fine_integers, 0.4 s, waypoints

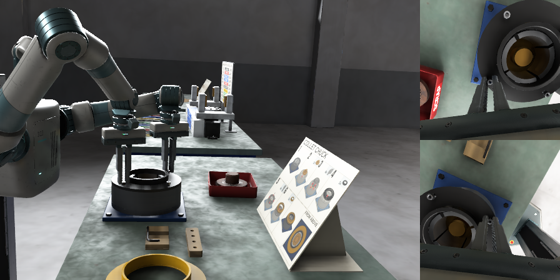R 414 -90 118, 0 0 -100, -90 -44 0, 11. L 530 76 118, 0 0 -100, -85 -53 0, 12. Base. Camera 757 -1365 520, -6 98 -20, 100 7 5
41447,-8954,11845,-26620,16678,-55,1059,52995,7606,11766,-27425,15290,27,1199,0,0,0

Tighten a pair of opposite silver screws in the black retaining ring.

41413,-8940,11872,-28190,13870,-44,2559,53032,7553,11775,-28822,12528,-76,2698,-2,-2,1
